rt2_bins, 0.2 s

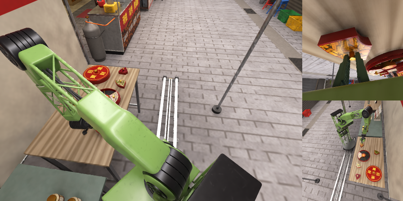R 673 13 840, 16 -47 -87, 95 31 0, 17. Base. Camera -3 141 1782, 48 -46 -75, -69 -72 0

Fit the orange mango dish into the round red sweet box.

0 133 126 138 128 128 138 254 128 128 128
